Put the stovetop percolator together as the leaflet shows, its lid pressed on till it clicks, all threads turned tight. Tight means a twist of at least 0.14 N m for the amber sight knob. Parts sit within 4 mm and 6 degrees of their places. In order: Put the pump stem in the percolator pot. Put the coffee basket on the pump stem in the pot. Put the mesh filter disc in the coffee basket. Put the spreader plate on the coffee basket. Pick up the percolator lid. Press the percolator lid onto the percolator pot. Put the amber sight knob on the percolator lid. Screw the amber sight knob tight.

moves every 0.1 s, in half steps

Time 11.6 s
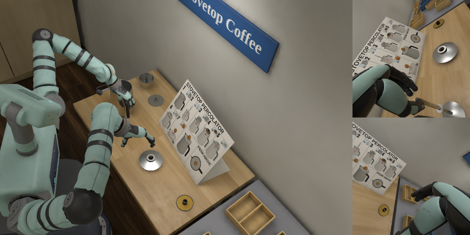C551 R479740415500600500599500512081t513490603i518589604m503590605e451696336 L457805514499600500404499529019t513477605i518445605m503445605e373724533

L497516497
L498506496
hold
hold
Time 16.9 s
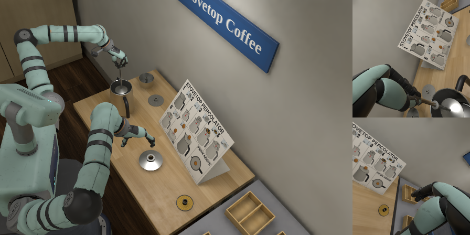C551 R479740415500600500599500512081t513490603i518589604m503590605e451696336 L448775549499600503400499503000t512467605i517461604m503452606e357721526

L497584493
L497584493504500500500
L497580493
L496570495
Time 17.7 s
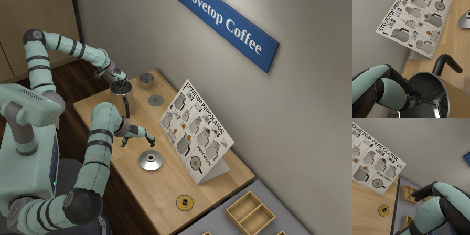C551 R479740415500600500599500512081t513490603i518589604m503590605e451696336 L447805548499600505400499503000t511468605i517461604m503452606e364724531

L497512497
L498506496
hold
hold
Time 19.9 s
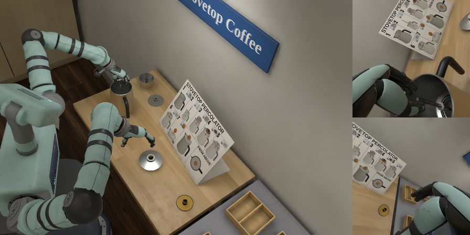C551 R479740415500600500599500512081t513490603i518589604m503590605e451696336 L448799549499600505400499501023t512479605i517443605m504443605e362723529

L519458531499478498500
L533482553499472498500
L542506567500468500500
L545522574499466498500
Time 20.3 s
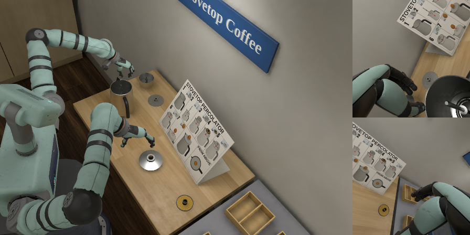C551 R479740415500600500599500512081t513490603i518589604m503590605e451696336 L454795560498600504402498480024t512479605i517443605m504442605e368723532

L543530575499464498500
L542532573501464497500
L542532573501464497500
L542534571502464499500
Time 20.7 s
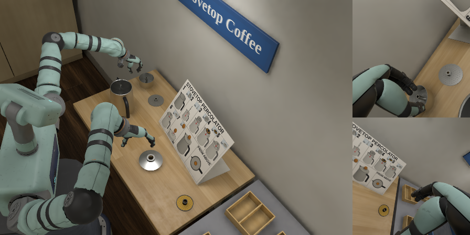C551 R479740415500600500599500512081t513490603i518589604m503590605e451696336 L465802576498600501411499455024t512479605i517443605m504442605e381733538

L541540569502464499500
L540546568503464497500
L537556562503462497500
L532562556504464498500e578564497
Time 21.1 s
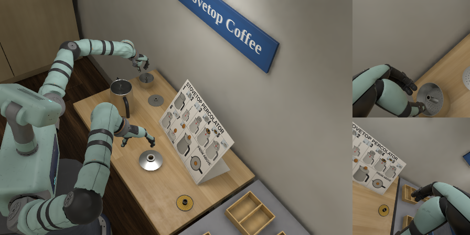C551 R479740415500600500599500512081t513490603i518589604m503590605e451696336 L474813592499600499427499432024t512479605i517443605m504442605e396747540

L524568542504466498500e573560491
L517566527504470498500
L509554514504476498500
L504538505504484498500
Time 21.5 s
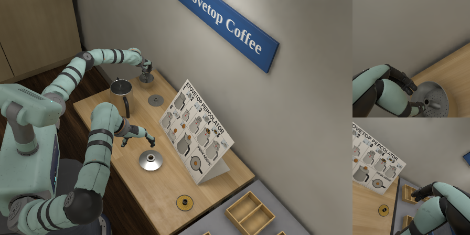C551 R479740415500600500599500512081t513490603i518589604m503590605e451696336 L478828599500600499444499417024t512479605i517443605m504442605e409758538

L500518500502492499500
hold
hold
L498496496
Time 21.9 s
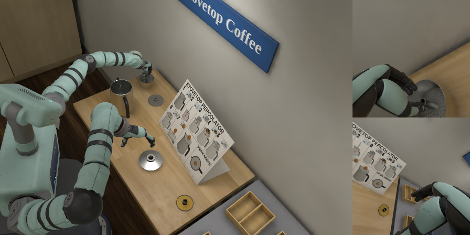C551 R479740415500600500599500512081t513490603i518589604m503590605e451696336 L478831599500600500447500415024t512479605i517443605m504442605e410760537

L498500496
L497514497
L495530498
L497532497
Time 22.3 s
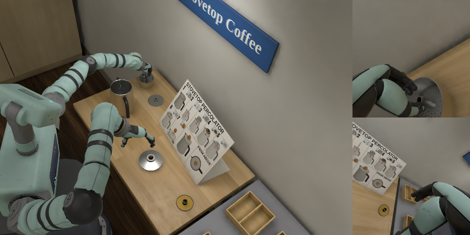C551 R479740415500600500599500512081t513490603i518589604m503590605e451696336 L478835599500600500447500415024t512479605i517443605m504442605e411763537

L497524497
L497510497
hold
L498496496
Lt500496500i500503500m500503500
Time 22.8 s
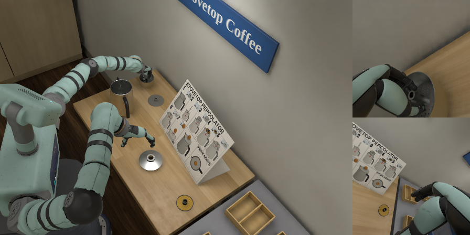C551 R479740415500600500599500512081t513490603i518589604m503590605e451696336 L478839599500600500447500415024t512479605i517443605m504442605e412766536

Lt500494500i500506500m500505500
Lt500494500
Lt500494500i500506500m500505500
Lt500495500i500506500m500505500
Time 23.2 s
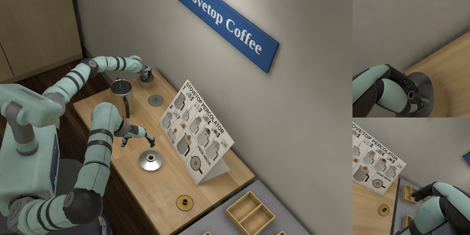C551 R479740415500600500599500512081t513490603i518589604m503590605e451696336 L478839599500600500447500415012t513473605i517449606m504448605e413766536

Lt500498500i500506500m500505500
Lt500500499i500501499m500505500
Lt500496499i500504499m500501500
Lt501490497i500506498m500501499
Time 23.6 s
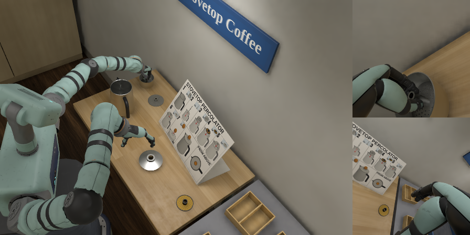C551 R479740415500600500599500512081t513490603i518589604m503590605e451696336 L478839599500600500447500415009t512474605i517451606m504452606e413766536

Lt502485496i500509497m500502498
Lt501487496
hold
hold
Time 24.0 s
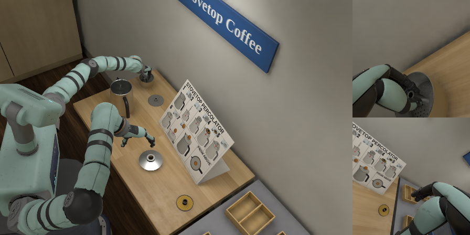C551 R479740415500600500599500512081t513490603i518589604m503590605e451696336 L478839599500600500447500415007t512471605i518452606m504451605e413766536

hold
Lt502488496i499509497
L498492496m500504498
hold
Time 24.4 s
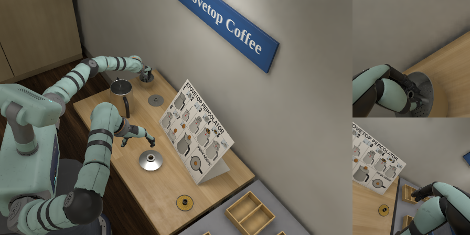C551 R479740415500600500599500512081t513490603i518589604m503590605e451696336 L478839599500600500447500415006t512471604i518452606m504451605e412765536

hold
hold
L497476495
L497454495
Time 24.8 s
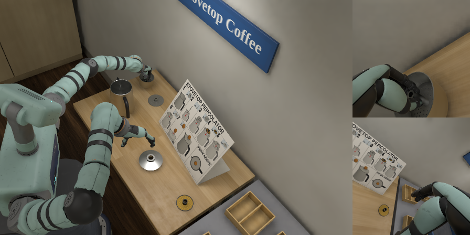C551 R479740415500600500599500512081t513490603i518589604m503590605e451696336 L478837599500600500447500415006t512471604i519452606m504452605e412764537

L495432494
L493414490t503487496i498510496
L487404482t503486496i498511496
L482402471t503485495
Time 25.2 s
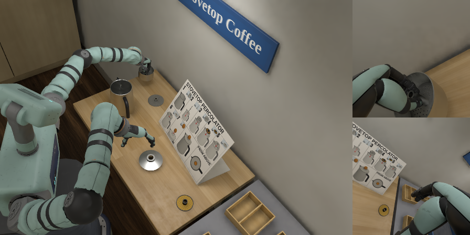C551 R479740415500600500599500512081t513490603i518589604m503590605e451696336 L477820597500600501447501415006t512471605i517452606m504452605e405752539

L477404460
L471408452
L464418442
L462428432
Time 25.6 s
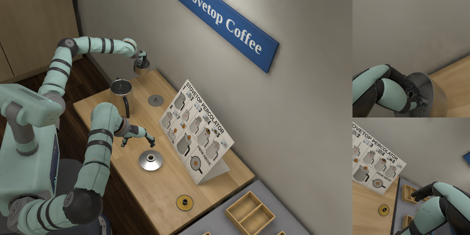C551 R479740415500600500599500512081t513490603i518589604m503590605e451696336 L471801587500600501447501415006t513470605i517451606m503452605e391739539

L457438425
L453448422
L452454419
L451458417e443474482
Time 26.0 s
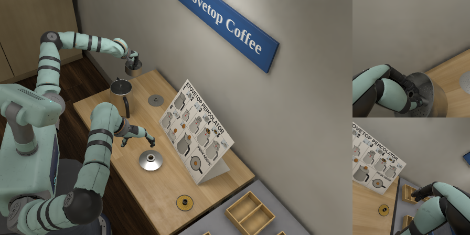C551 R479740415500600500599500512081t513490603i518589604m503590605e451696336 L461790571500600501447501415006t513470605i517451606m503452605e377729536

L452462414
L453470416
L458488427
L467508443
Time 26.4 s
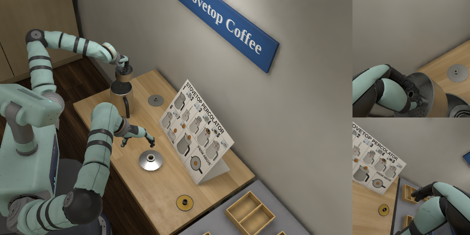C551 R479740415500600500599500512081t513490603i518589604m503590605e451696336 L451785554501600501447501415006t513470605i517451606m503452605e365724531

L479522464
L490528483
L495516494
L498502496
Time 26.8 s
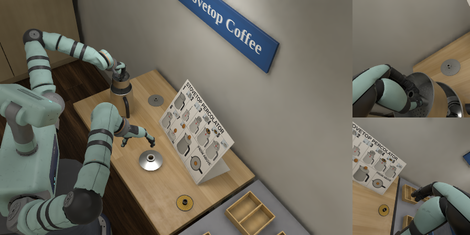C551 R479740415500600500599500512081t513490603i518589604m503590605e451696336 L448790549500600500447500415006t513470605i517451606m503452605e364723530

hold
hold
L494496496502500495500
L491498495502500490500
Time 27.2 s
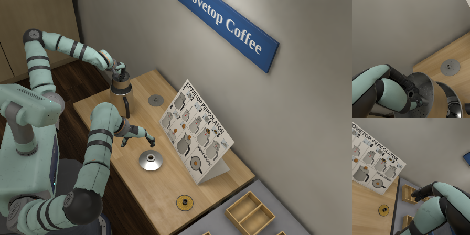C551 R479740415500600500599500512081t513490603i518589604m503590605e451696336 L448790549501600501447501415006t513470605i517451606m503452605e363723530

L492502497500500491500
L495506498t501486495i500512495
L497508497
L498510496
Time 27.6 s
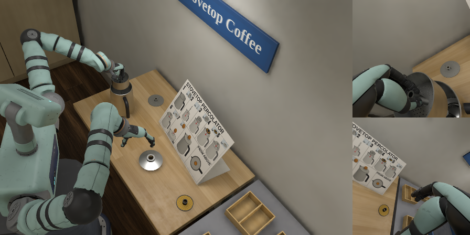C551 R479740415500600500599500512081t513490603i518589604m503590605e451696336 L447792549505600501447503415006t512471605i518452606m503452605e362723529

L499510498
L499508498
L497502497
hold
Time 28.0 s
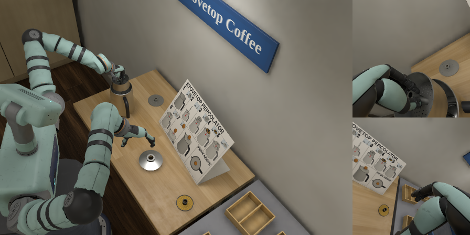C551 R479740415500600500599500512081t513490603i518589604m503590605e451696336 L447795549505600501447503415006t511471605i518453606m503451605e363723530

Lt504485495
hold
L499496498
hold
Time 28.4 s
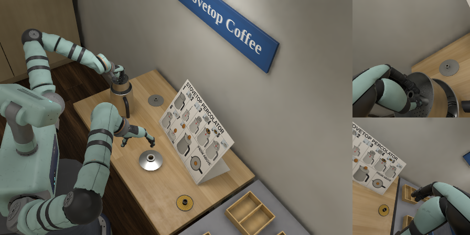C551 R479740415500600500599500512081t513490603i518589604m503590605e451696336 L447795549505600501447503415006t512471605i518453606m503452605e363723530

L499496498
L499498498
hold
hold
hold
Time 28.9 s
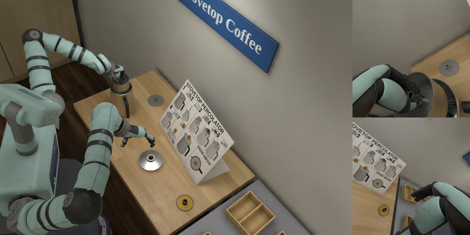C551 R479740415500600500599500512081t513490603i518589604m503590605e451696336 L447795549505600501447503415006t512471605i518453606m503452605e363723530

L497512499
L497528499
L499538498
L498544496
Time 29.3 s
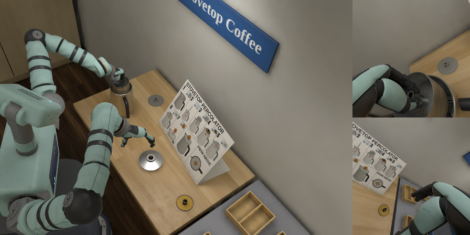C551 R479740415500600500599500512081t513490603i518589604m503590605e451696336 L447801549505600501447503415006t512471605i518453606m503452605e366724531

L498546496
L498544496
L498536496
L497526497t505485495
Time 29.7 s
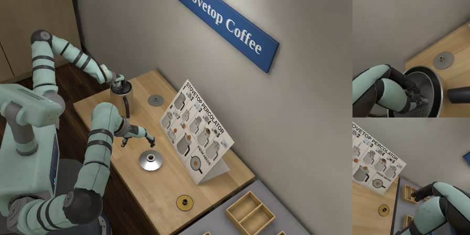C551 R479740415500600500599500512081t513490603i518589604m503590605e451696336 L447812549505600501447503415006t512471605i518453606m503452605e370727534

L497518499
L497512499
L498504496
hold
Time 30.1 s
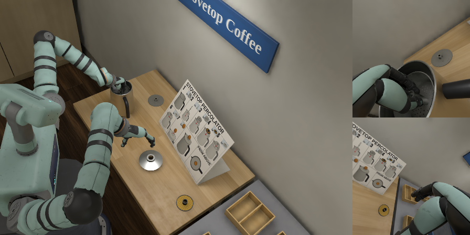C551 R479740415500600500599500512081t513490603i518589604m503590605e451696336 L447815549505600501447503415006t513471605i519452606m504452605e372728535

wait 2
Lt501492498i499506498m500502500
Lt499500500i500501500m500501500
Lt500501500i500499500m500499500
Lt500501500i500499500m500498500
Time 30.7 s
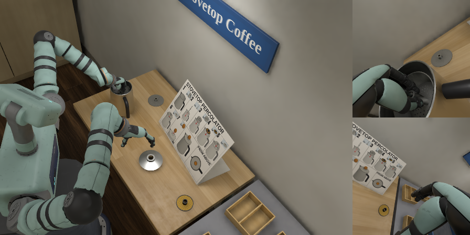C551 R479740415500600500599500512081t513490603i518589604m503590605e451696336 L447815549505600501447503415009t513472605i519451606m503452605e372728535

Lt501502500i500498500m500497500
Lt501502500i500497500m500497500
Lt500506499i500492499m500493500
Lt500505499i499494499
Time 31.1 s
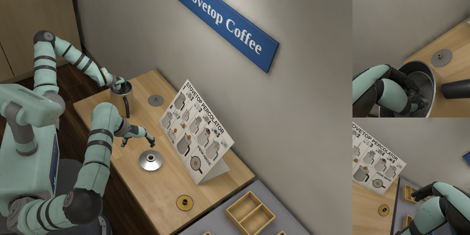C551 R479740415500600500599500512081t513490603i518589604m503590605e451696336 L447815549505600501447503415015t513475605i519447606m503447605e372728535

Lm500496500
Lt500501500
L499488498
L499472498
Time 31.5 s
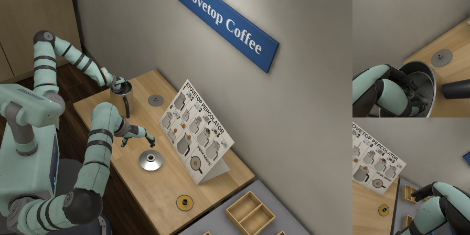C551 R479740415500600500599500512081t513490603i518589604m503590605e451696336 L447814549505600501447503415023t513478604i518443605m503443605e372728534

L497454499
L497440497
L498440496e473492488
L499450498
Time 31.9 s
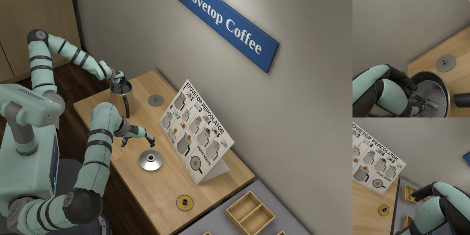C551 R479740415500600500599500512081t513490603i518589604m503590605e451696336 L447803549505600501447504415022t513478604i518443605m503443605e366725532

L499466498
L499484498
hold
hold
